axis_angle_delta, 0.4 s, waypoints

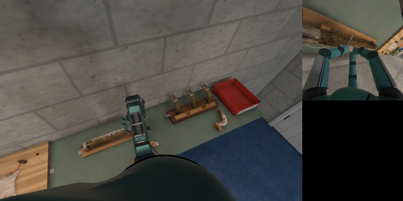R 385 256 130, -29 45 -85, -55 64 53, 10, tips 0 -22 152, 8 5 153, -7 4 153. Base. Head 17 54. Camera 99 21 860, 56 17 -81, 30 -96 0

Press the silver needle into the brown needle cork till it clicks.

position: 3.2 2.7 -1.5; rotation: -0.46 0.48 0.74 3.4; gripper: 0.8; thumb: 0.0 0.0 0.0; index: -0.1 0.0 -0.1; middle: 0.1 0.0 -0.1
base: 0.0 0.0 0.0
